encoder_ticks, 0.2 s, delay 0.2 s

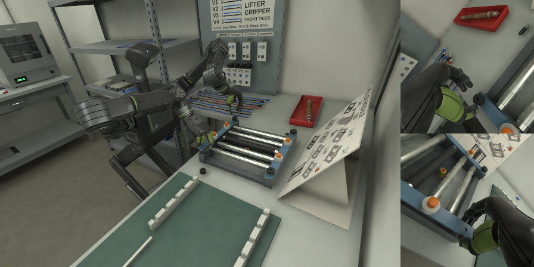R joints 128 31 -105 123 -97 81 -90, 413 -78 78, 0 -8 -100, 100 0 0, 23, tips 15 29 124, 23 67 125, 7 67 125, -10 42 56, -22 41 51. L joints 138 30 -117 112 103 -105 136, 413 197 112, -1 0 -100, -35 -94 0, 34, tips 15 -22 124, 24 -71 126, 6 -71 125, -10 -40 66, -21 -39 59. Torso joints 255. Base. Camera 838 -599 552, -54 66 -52, 81 58 -11
3507,2398,856,3450,946,2971,1026,23,15,29,124,23,67,125,7,67,125,-10,42,56,-22,41,51,3620,2392,715,3320,3224,850,3596,34,15,-22,124,24,-71,126,6,-71,125,-10,-40,66,-21,-39,59,255,0,0,2048

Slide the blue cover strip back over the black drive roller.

3490,2413,852,3467,924,2952,1046,8,17,48,117,23,56,122,6,57,122,-10,42,57,-21,40,52,3621,2392,715,3320,3224,850,3595,34,15,-22,125,23,-71,126,6,-71,125,-10,-40,66,-21,-39,60,255,0,0,2048
